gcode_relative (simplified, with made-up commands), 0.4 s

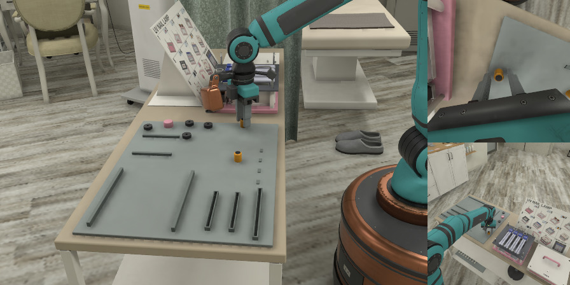R 536 333 31, 0 0 -100, -82 57 0, 36. Camera -35 1363 610, 48 -73 -48, -85 -53 -5

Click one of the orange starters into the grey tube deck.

G91 G1 X0.1 Y0.0 Z3.0 A-0.1 B0.1 C0.0 S0.0
